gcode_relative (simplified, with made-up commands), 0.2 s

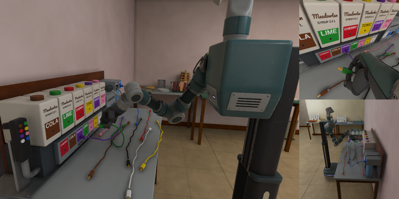R 536 -85 983, 29 38 -88, 67 -73 -9, 3, tips 17 33 107, 19 58 108, 6 45 63, -10 43 56, -22 42 50. Base. Camera 260 577 1290, 10 -97 -23, -99 -11 3

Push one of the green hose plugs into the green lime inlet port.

G91 G1 X12.3 Y-23.3 Z-13.1 A0.3 B0.4 C-7.9 S0.0
M100 (thumb) 0.0 -4.6 2.6
M100 (index) -0.4 5.0 2.6
M100 (middle) 0.0 1.0 -0.9
